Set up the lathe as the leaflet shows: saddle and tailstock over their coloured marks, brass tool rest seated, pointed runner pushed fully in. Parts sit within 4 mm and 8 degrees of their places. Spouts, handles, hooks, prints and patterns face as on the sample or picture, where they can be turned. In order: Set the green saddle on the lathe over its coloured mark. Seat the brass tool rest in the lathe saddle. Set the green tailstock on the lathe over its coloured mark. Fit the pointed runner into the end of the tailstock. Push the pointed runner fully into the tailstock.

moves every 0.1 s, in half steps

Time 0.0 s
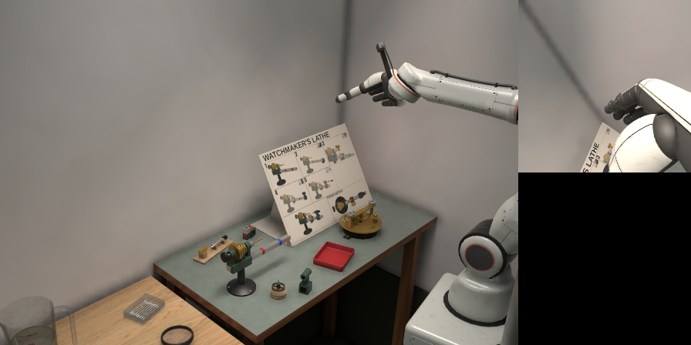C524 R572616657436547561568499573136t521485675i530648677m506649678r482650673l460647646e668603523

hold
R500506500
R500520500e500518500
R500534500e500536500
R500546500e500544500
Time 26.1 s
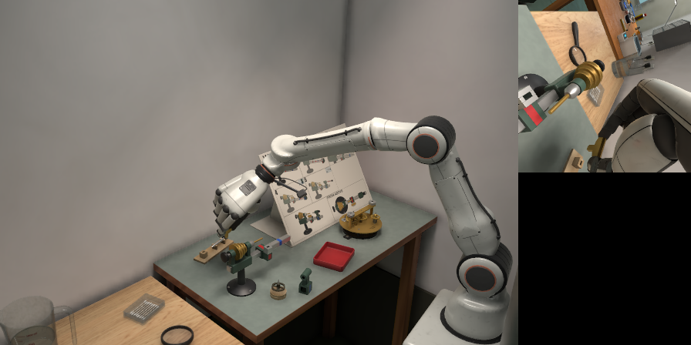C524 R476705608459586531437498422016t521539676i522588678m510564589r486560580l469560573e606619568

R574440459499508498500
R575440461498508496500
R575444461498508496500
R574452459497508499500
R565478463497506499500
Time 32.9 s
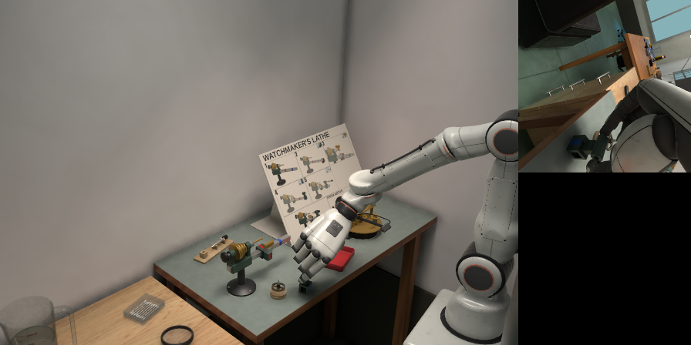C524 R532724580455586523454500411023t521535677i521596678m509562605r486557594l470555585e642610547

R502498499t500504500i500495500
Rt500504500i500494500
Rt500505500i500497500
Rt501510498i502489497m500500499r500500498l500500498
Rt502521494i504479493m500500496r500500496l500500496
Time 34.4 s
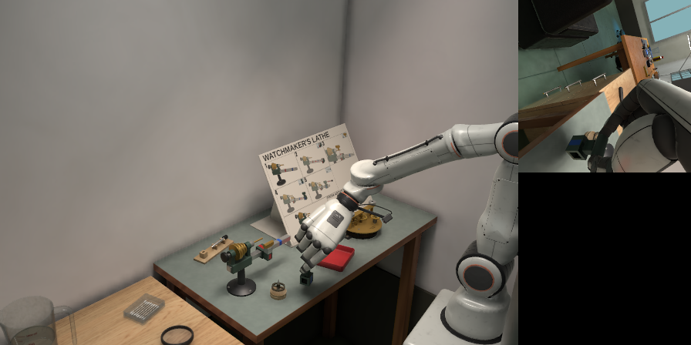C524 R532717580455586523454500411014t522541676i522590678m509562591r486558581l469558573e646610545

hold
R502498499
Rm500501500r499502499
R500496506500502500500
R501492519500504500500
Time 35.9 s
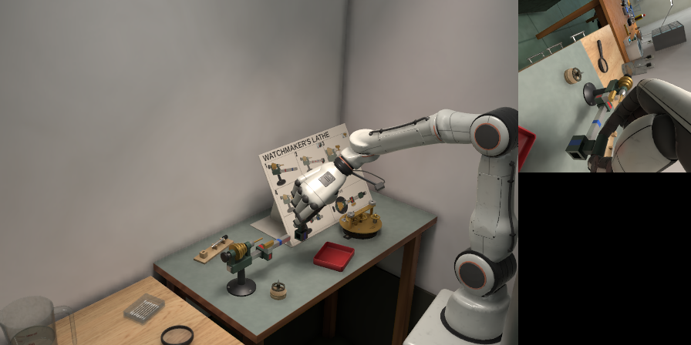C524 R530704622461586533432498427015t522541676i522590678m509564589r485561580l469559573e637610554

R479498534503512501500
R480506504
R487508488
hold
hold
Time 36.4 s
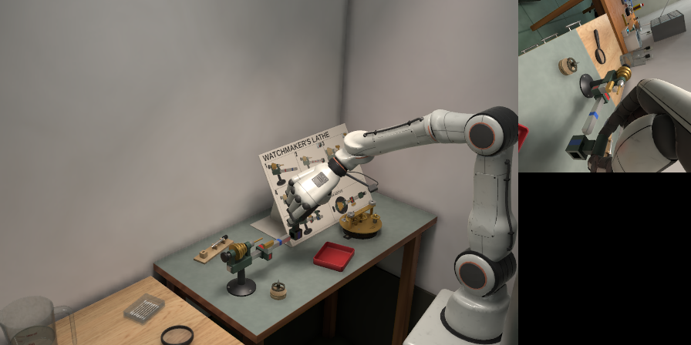C524 R526706624462586536429498429015t522541676i522590678m509564589r485561580l469559573e634610556

hold
hold
hold
hold
hold
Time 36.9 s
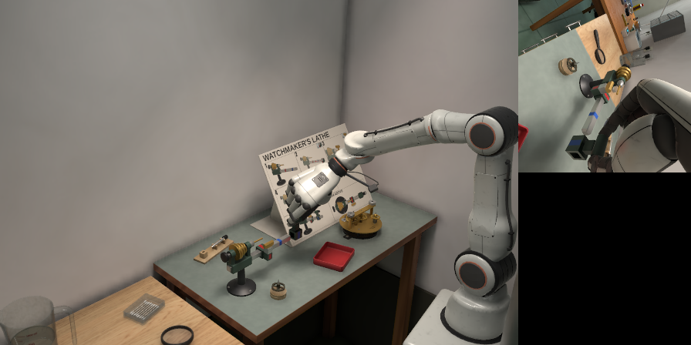C524 R526706624462585536429498429015t522541676i522590678m509564589r485561580l469559573e634610556

R501496497
hold
hold
hold
R498498494
R491500489
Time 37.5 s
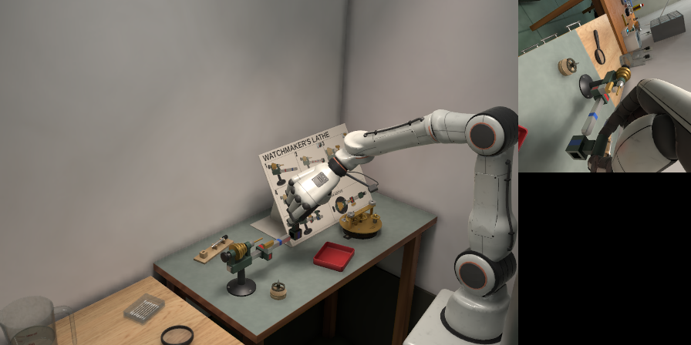C524 R526706623462585536429498429015t521541676i522590678m509564589r485561580l469559573e634610556

R488498486
R488498487498502501500
R490496487
R490498487
R488498486499498503500
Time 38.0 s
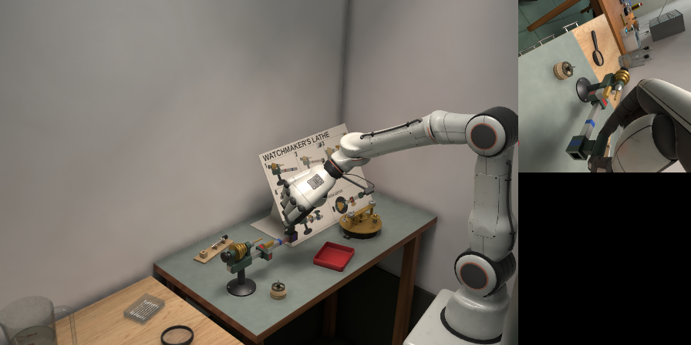C524 R523706619462586535429497430015t521541676i522590678m509564589r485561580l469559573e634610555

R484498483497500503500
R478498477497500503500
R473498472
R476498473
R480498478
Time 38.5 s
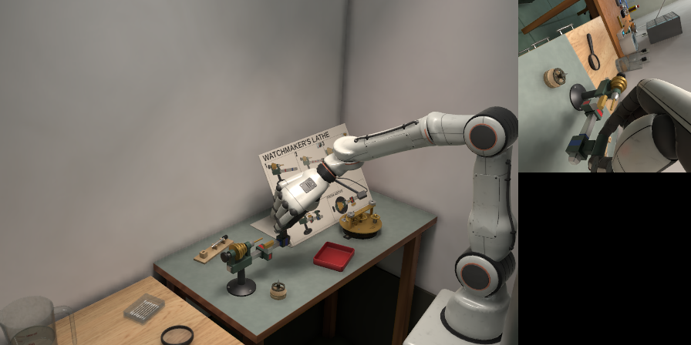C524 R516706613461586534429495430015t521541676i522590678m509564589r485561580l469559573e633610555

R490498487t504529491
hold
hold
hold
hold
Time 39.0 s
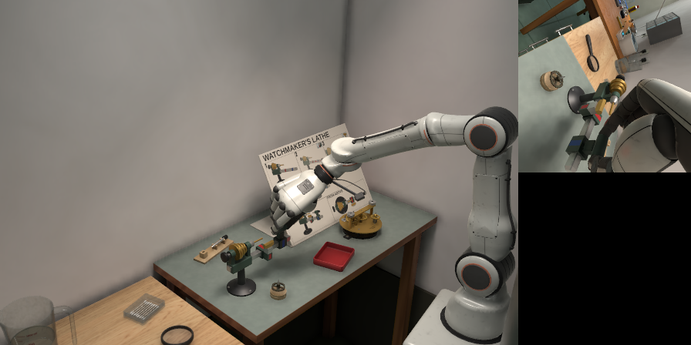C524 R514706611461586534429495430015t521541676i522590678m509564589r485561580l469559573e633610555

hold
R503498501
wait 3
Rt502515496i502485496
R504498500t499500500i500499500
Rt500499500i500501500
Rt500499500i500501500
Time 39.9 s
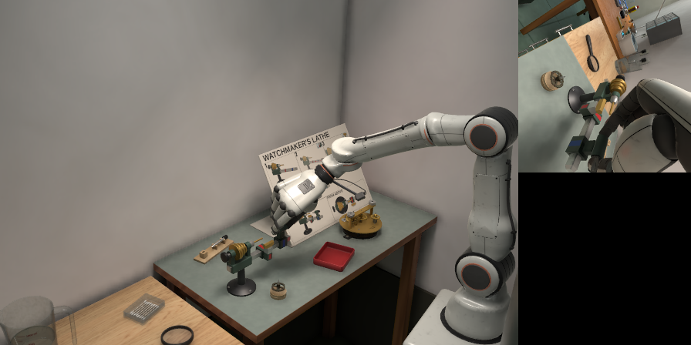C524 R515706612461586534429495430018t521539677i521592678m509564589r485561580l469559573e633610555

Rt501499500i500501500
Rt500498500i500502500
Rt501491500i500509499m500498504r500497504l501498503
Rt500487500i500514499m500497506r501496505l501496505
Rt500484500i500516500m499499508r500498508l501498508
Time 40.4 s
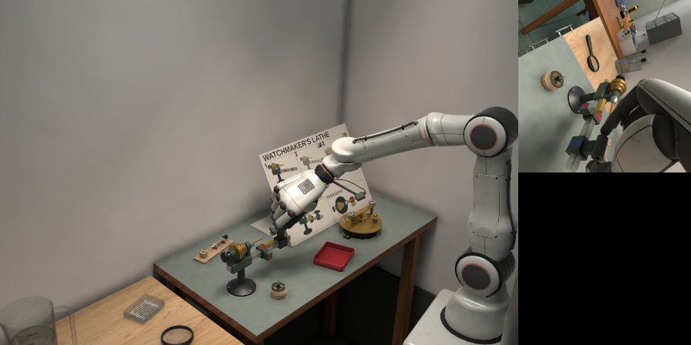C524 R515706612461586534429495430027t521532677i522599678m509562592r486559582l469558575e633610555

Rt500488500i500512500m499500509r500499505l500500505
Rm500500509l501500503
Rm500500506r500500503l501500502
Rr500500503l501500502
Rr500500503l500500503
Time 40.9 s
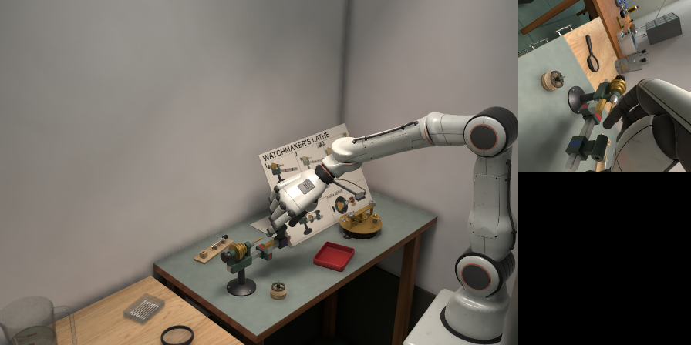C524 R515706612461586534429495430049t521518677i521614678m509561604r486557590l470556582e633610555

Rm500500501r500500503
Rt500501500
R506490498
R510478492
R515470489
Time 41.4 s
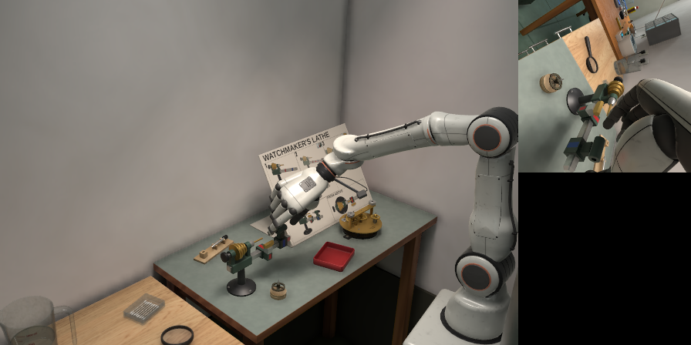C524 R516703611460585534429495430048t521518677i521614678m509562605r486557593l469556584e635610554

R515470489
R511478491
R505488496
hold
hold
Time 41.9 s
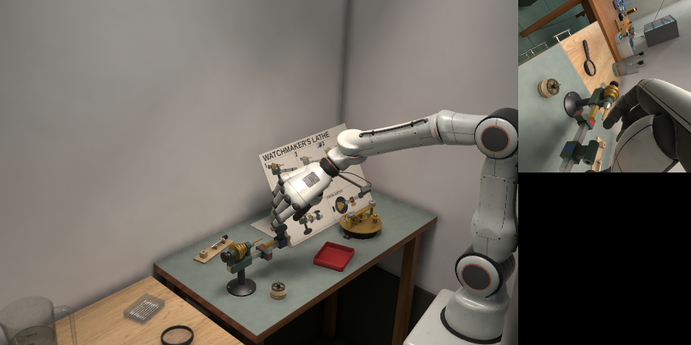C524 R518699609460586534429495430048t521519677i521614678m509562605r486557593l469556584e638610551

hold
R502496499
R502488499e500488500
R502474499e498472501
R503462501e498460501
R503452501e500458500
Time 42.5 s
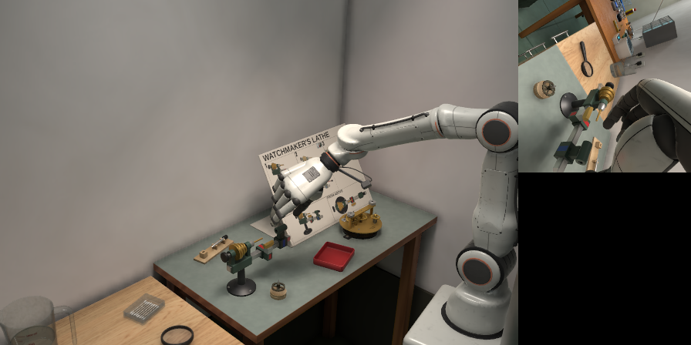C524 R518694609460586534429495430048t521519677i521614678m509562605r486557593l469556584e638605551

R500446500e502458499
R500448500e502458499
R502454499e500458500
R502458499e500458500
R502460499e500460500
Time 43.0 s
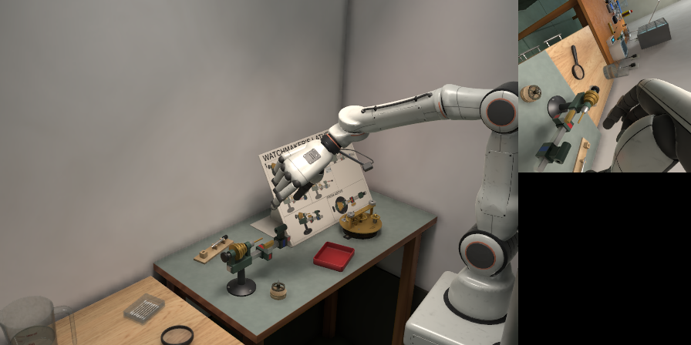C524 R518681609460586534429495430048t521519677i521614678m509562605r486557593l469556584e638593551

R502460499e500460500
R503460501e500460500
R503460501e498460501
R502460499e498460501
R502460499e500460500
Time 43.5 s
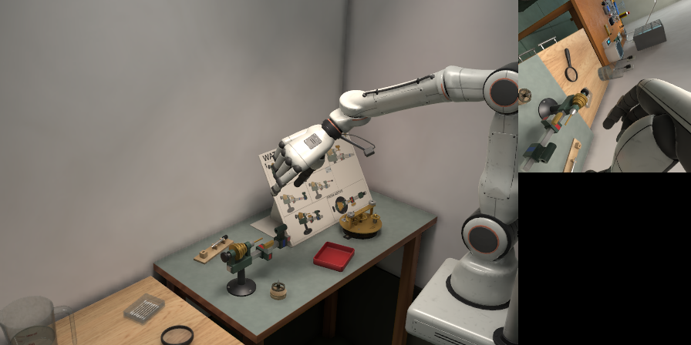C524 R518670609460586533429495430048t521519677i521614678m509562605r486557593l469556584e638582551

R502458499e500460500
R503462501e498460501
R501472502e495460504
R500486500e497476503
R502496499
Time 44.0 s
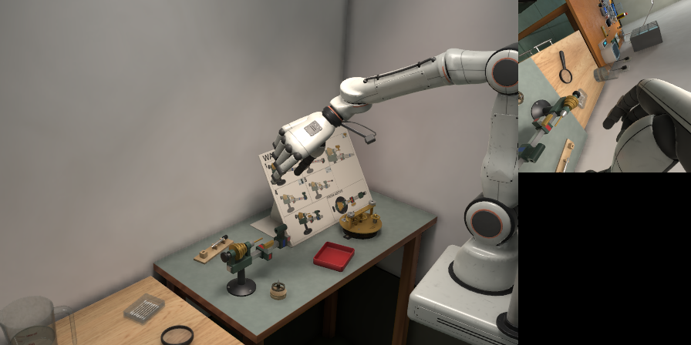C524 R518662609460586533429495430048t521519677i521614678m509562605r486557593l469556584e638572551

hold
hold
hold
hold
Rt500498501i500503501
Rt500490502i499512502
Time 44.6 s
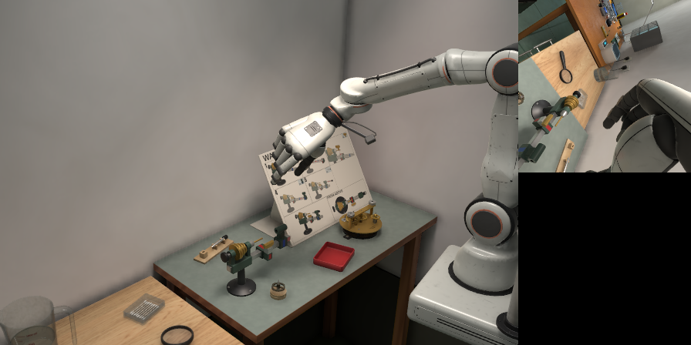C524 R518662609460586534429495430051t521517677i521617679m509562605r486557593l469556584e638572551

Rt500478501i500519501
Rt500474499i500526498
Rt501478497i501520497
Ri501511497
hold
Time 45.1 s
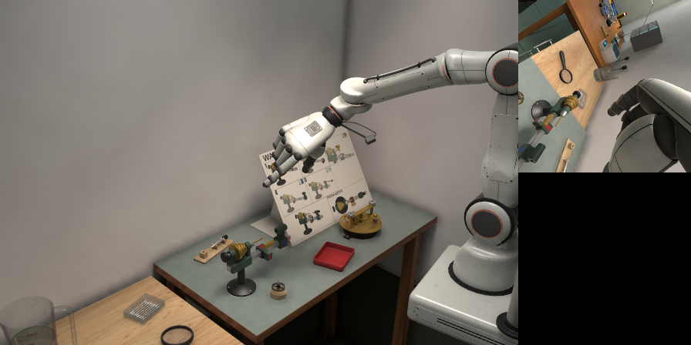C524 R518662609460586534429495430098t522485675i522648676m509562605r486557593l469556584e638572551

Rt500499500
hold
hold
hold
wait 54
R497504503496502502500t500504501i500494502
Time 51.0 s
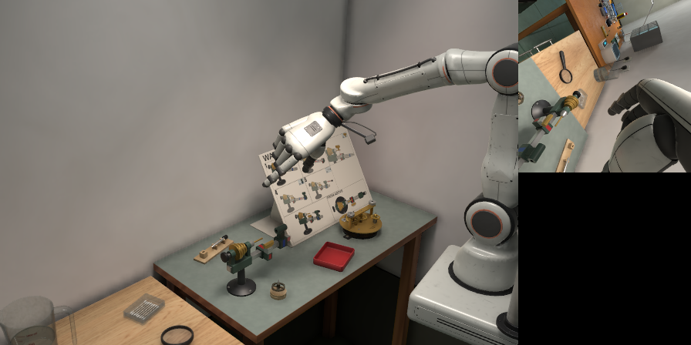C524 R518662609460586534429495430099t522484675i522649676m509562605r486557593l469556584e638572551

R493510505494506502500t500509501i500486502
R489516509491510506500t500514501i500483501
R485518511489512509500i500488500
R481524512487514510500i500489500
R479528513485518511500i499487500
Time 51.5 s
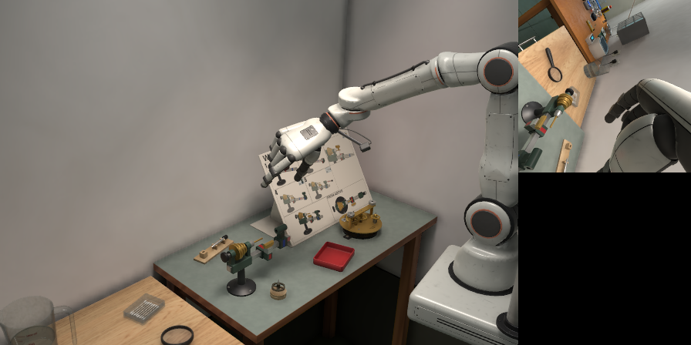C524 R514667611459586529423484438072t522501678i522627678m509562605r486557593l469556584e634573555

R477530514485518511500t499503498i499488500
R476532514485520511500t500509500i500488495
R474534517485522511500t500512500i501488487
R474534515487520510500t500512500i502488480
R474536515487522510500t500511500i502490485
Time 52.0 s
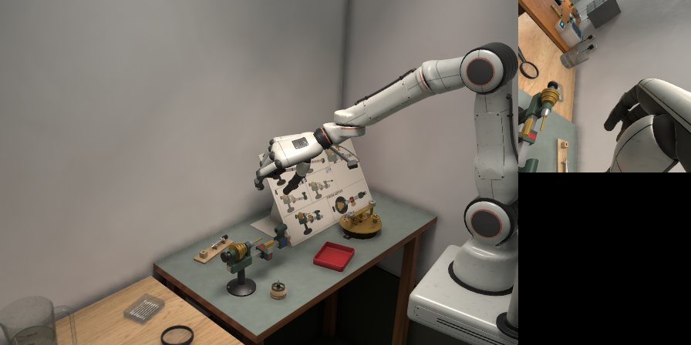C524 R506676615457587524415469457049t522513677i523604663m509562605r486557593l469556584e626574561

R472536516486522508500t500510496i502490493
R472536516488522507500t500510489i501490499
R468538517488524507500t501511481i500495500
R468540517489526505500t501510483i500495500
R468540517488524503500t502510490i501495500
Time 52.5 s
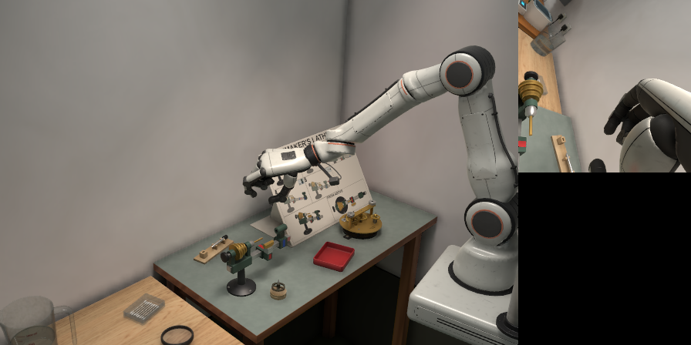C524 R498686620457588522410461479026t523530661i524592657m509561605r486557593l469556584e617578568

R468538517490524502500t501509497
R466538518491526504500t501507499
R466540518490524502500t501505500
R466540518490524502500
R465540521491524499500t500503500
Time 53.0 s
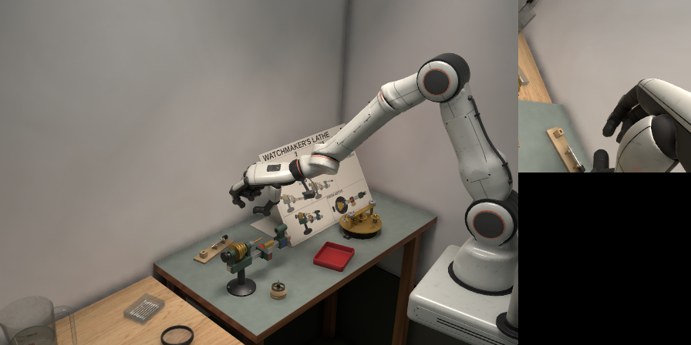C524 R489698625461590521409460504012t525542655i525588657m509561605r486557593l469556584e606583573

R464540519491524499500t500499499
R466538518489524500500t500502498i500497498m500500499r500500499l501500499
R466538518489524500500t500502500i499500500m500501500r500500501l501500500
R465538521489524500500t500502500i500498499r500500501
R465538521489524500500t500504499i501496499m500500497r500501497l500500498
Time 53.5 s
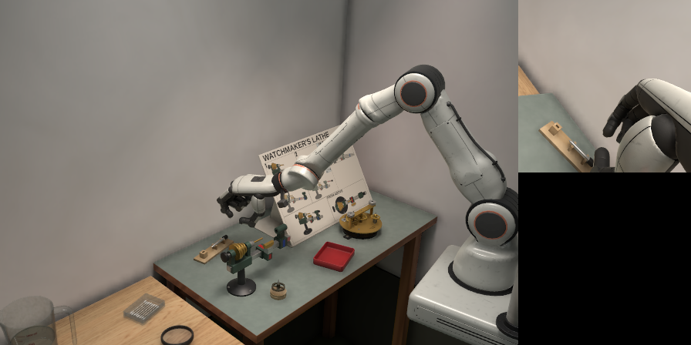C524 R478712631468593517413464532009t525545654i525587656m509562605r486557594l470556584e594592576

R467538520489522500500t500501500i500501500m500500501r499500500l500500501
R469538519489522500500r500500501
R471534518489518500500
R476530514490514502500
R483526511494510502500
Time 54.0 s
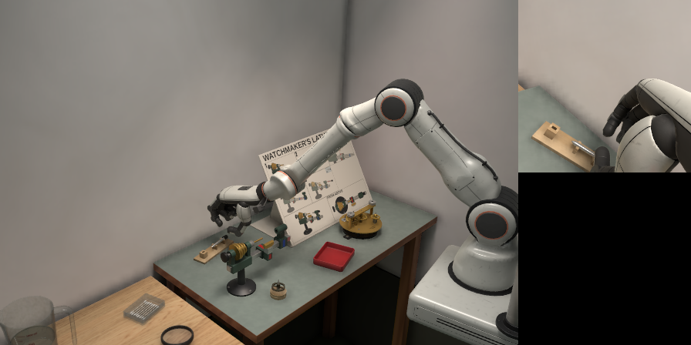C524 R470723635471595511420470552008t525546654i525588656m509562606r486557594l470556585e584601579

R488520507498506501500
R494508502501504502500
hold
hold
R503498501
